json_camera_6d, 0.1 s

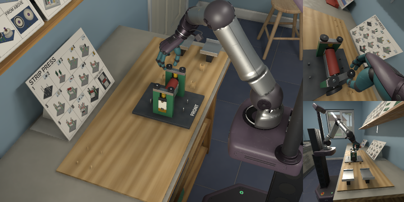R 77 -155 1788, 0 75 66, -93 25 -28, 36, tips 15 21 124, 24 72 125, 6 72 125, -10 40 61, -22 40 55. Base. Camera 1237, 0 -75 -66
{"arm": {"position": [0.077, -0.155, 1.788], "rotation": [0.369, 0.615, -0.696, -0.929, 0.246, -0.275], "gripper": 0.036, "thumb": [0.015, 0.021, 0.124], "index": [0.024, 0.072, 0.125], "middle": [0.006, 0.072, 0.125], "ring": [-0.010, 0.040, 0.061], "little": [-0.022, 0.040, 0.055]}, "base": [0.000, 0.000, 0.000]}

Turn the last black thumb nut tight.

{"arm": {"position": [0.077, -0.155, 1.789], "rotation": [0.604, 0.527, -0.597, -0.797, 0.402, -0.452], "gripper": 0.035, "thumb": [0.014, 0.021, 0.124], "index": [0.024, 0.072, 0.125], "middle": [0.006, 0.072, 0.125], "ring": [-0.010, 0.040, 0.063], "little": [-0.021, 0.040, 0.057]}, "base": [0.000, 0.000, 0.000]}
